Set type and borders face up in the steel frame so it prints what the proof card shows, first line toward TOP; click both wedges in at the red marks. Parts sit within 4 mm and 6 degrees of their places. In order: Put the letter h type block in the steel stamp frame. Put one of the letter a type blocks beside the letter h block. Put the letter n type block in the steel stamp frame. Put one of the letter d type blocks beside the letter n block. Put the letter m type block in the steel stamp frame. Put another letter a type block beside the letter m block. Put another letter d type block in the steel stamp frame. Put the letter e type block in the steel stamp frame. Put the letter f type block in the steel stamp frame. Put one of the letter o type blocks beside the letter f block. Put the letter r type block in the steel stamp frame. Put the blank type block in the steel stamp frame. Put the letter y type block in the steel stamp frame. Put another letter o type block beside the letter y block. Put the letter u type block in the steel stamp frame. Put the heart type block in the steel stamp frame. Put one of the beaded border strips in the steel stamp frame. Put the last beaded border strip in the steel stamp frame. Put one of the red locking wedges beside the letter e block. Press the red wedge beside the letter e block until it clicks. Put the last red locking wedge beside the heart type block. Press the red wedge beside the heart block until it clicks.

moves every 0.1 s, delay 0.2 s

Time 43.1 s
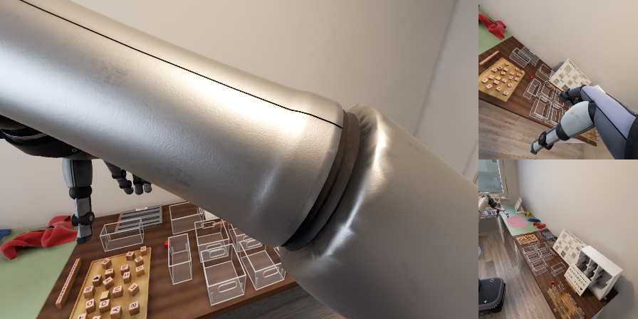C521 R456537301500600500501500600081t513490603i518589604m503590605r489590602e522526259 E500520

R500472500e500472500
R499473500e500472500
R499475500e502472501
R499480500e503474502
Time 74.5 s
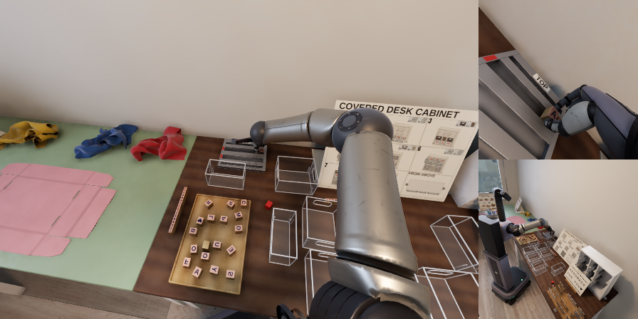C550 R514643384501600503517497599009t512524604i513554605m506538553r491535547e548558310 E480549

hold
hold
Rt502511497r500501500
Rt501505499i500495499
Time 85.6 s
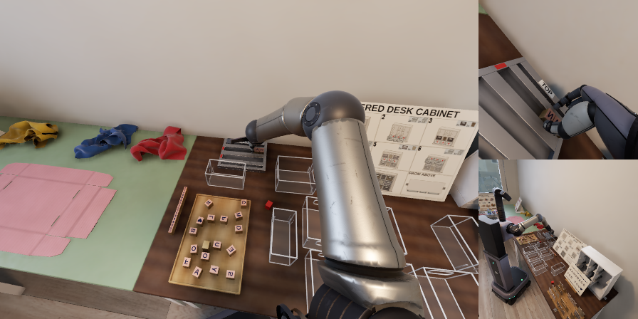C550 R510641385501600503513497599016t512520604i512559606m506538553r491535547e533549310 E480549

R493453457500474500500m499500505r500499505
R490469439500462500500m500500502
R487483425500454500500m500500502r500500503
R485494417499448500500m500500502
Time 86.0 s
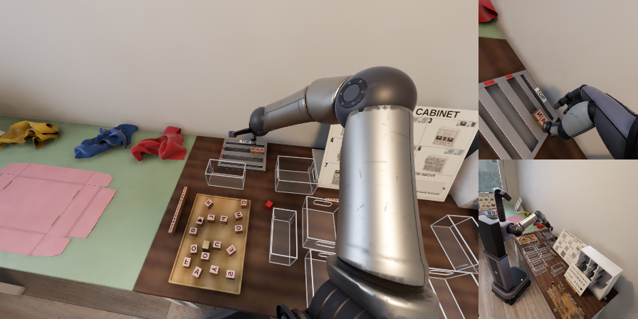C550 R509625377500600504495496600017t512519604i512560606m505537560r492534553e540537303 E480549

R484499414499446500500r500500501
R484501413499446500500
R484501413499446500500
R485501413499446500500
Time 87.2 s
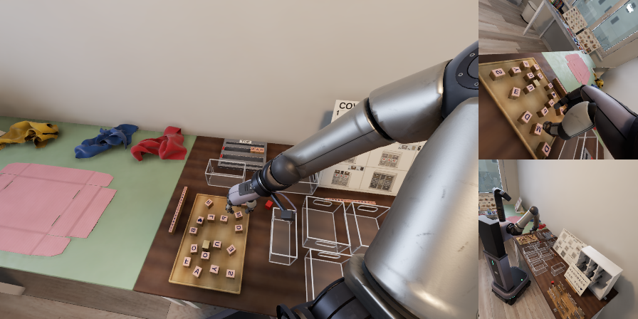C550 R496626307497600501400497496017t512519604i512560606m505537562r491534555e552520285 E480549

R499529498
R499517499
R499508499
hold
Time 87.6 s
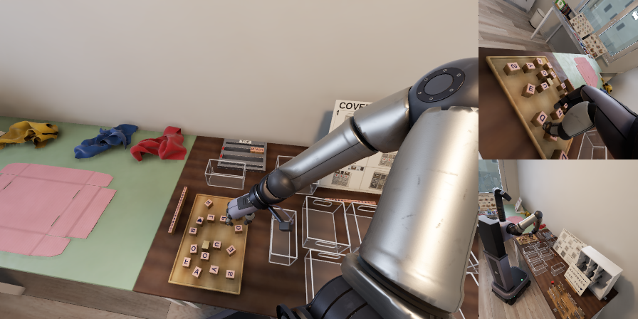C550 R495637304497600500400497491017t512519604i512560606m505537562r491534555e556531293 E480549

hold
hold
R500504499
R499508499
R499513500
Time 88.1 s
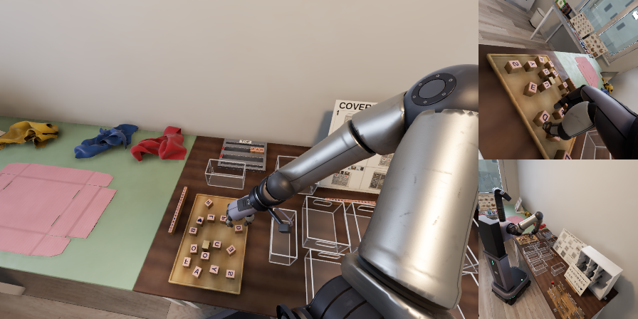C550 R495638304497600500400497491017t512519604i512560606m505537562r491534555e557533295 E480549

R499516500
R499515500
R499512500
R500507499
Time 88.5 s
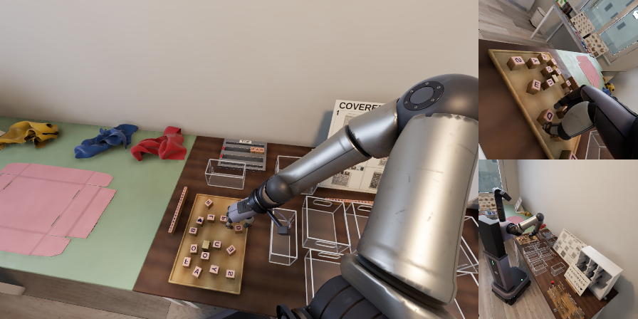C550 R495642304497600500400497491017t512519604i512560606m505537562r491534555e558537297 E480549

hold
hold
hold
Rt500503500i500494499
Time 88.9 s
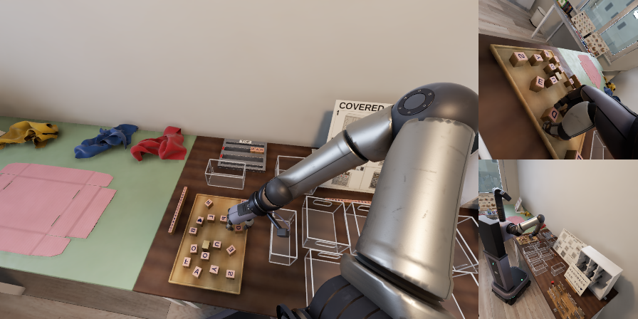C550 R495645304497600500400497491017t512519604i512560606m505537562r491534555e559540299 E480549

Rt500504500i500493499
hold
Rt500504500i500496500
hold
Ri501497499
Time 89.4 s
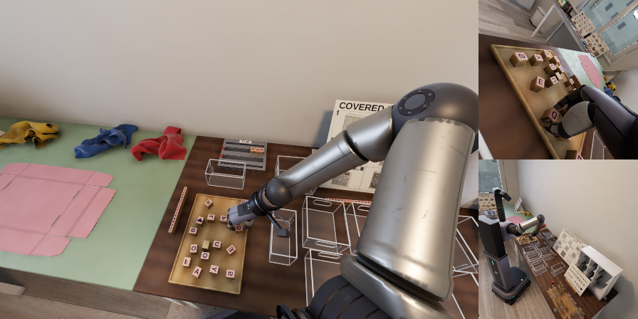C550 R496645304497600500400497491012t512521604i513555605m505537562r491534555e560541299 E480549

Rt501506499i501493498m500500498r500500498
Rt502510497i502490496m500500497
R499498500t501510497i501491497r500500497
R499489500t501511497i501490497m500500497
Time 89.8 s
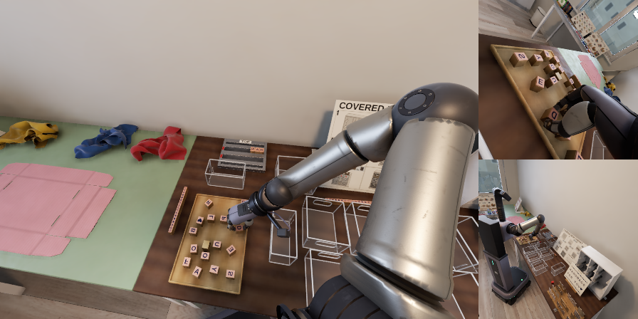C550 R496645304497600500400497491010t512522604i513553605m505537561r491534555e560540299 E480549

R499477500m500500497r500500498
R499460499r500500498
R499448500m500500497r500500498e480446464
R500444504500503500500e478446459
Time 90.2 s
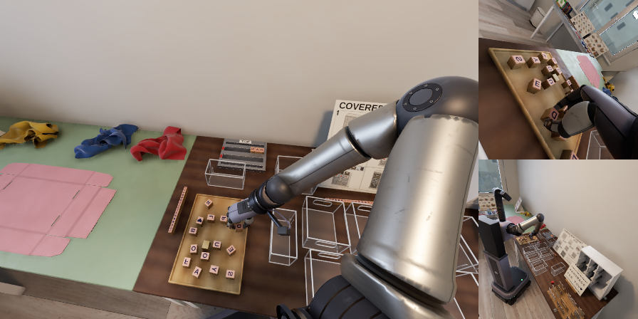C550 R495641304497600500400497491009t513523604i513553605m505537558r492534552e559538297 E480549

R501450512500508500500m500500498r500500498
R502466529500519500500m500500498r500501498
R504481547500530500500
R505493565500541500500
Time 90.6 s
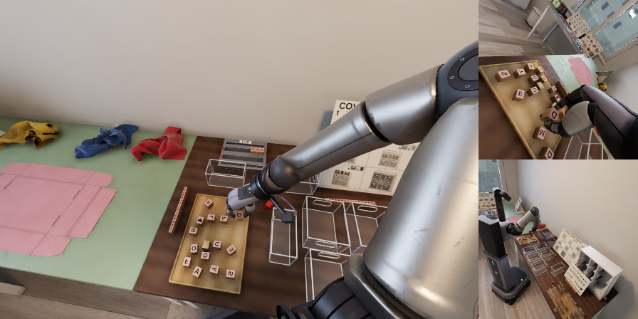C550 R496625307497600500400497496009t513523604i513553605m505537555r492534550e553522286 E480549

R506497577500548500500m500501499r500501498
R506499582500552500500
R507499585500554500500
R507499585501555500500e493521525
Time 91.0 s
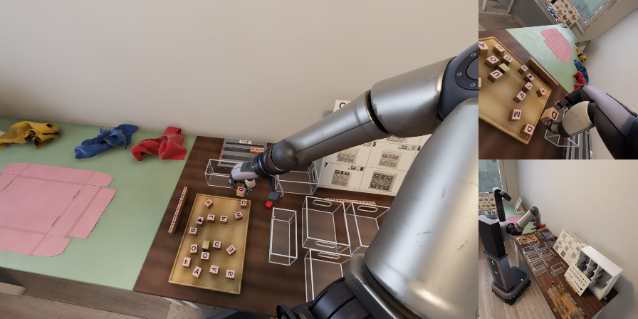C550 R497622326497600501408497538009t513523604i513553605m505537553r491535548e553521285 E480549

R508500586501555500500e484521527
R508501586501556500500e471521529
R507503586501555500500e458524531
R506512581501552500500
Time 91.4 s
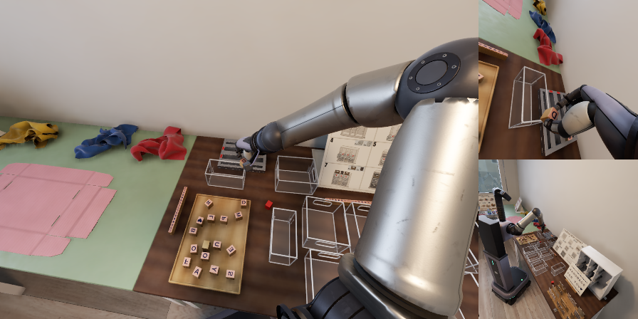C550 R500622354498600502445497583010t513523604i513553605m505538553r491536547e550526292 E480549

R504523573501546500500
R503537555501536500500
R502545538501525500500
R500542520501514500500
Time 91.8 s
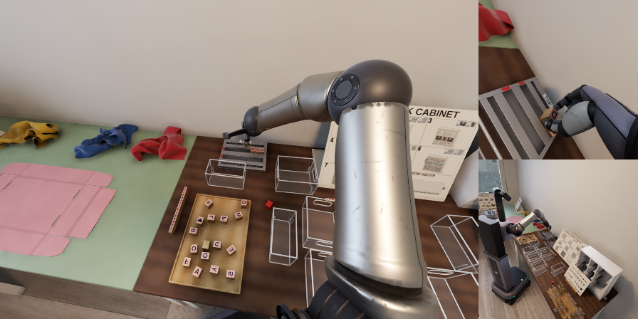C550 R503626379500600503497497600010t513523604i513553605m505538553r491536547e537535302 E480549

R499533508
R499519502
R500509499
hold
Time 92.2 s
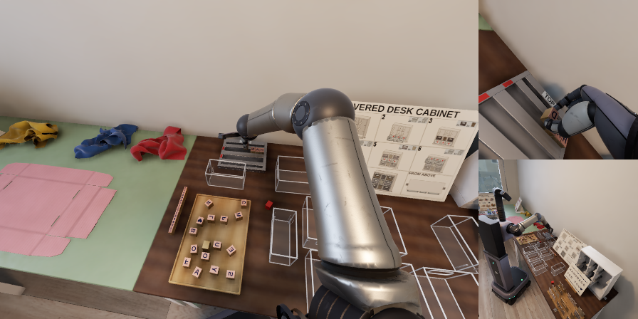C550 R503639386500600503514497599010t513523604i513553605m505538553r491536547e529548309 E480549

R500500499
hold
hold
R500500499500501500500
R502501499500502500500
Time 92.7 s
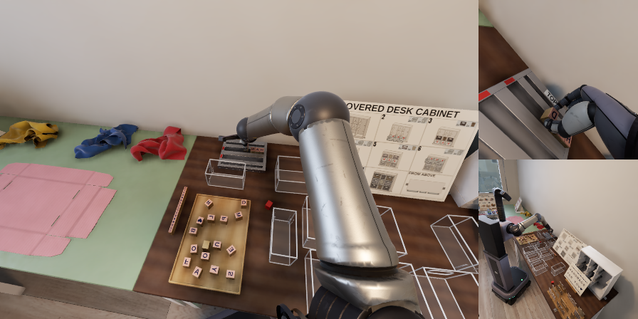C550 R503640386500600504514496599010t513523604i513553605m505538553r491536547e528550310 E480549

R503503498
R504504498500502499500
R504505498
R504505498
R504505498500500500500
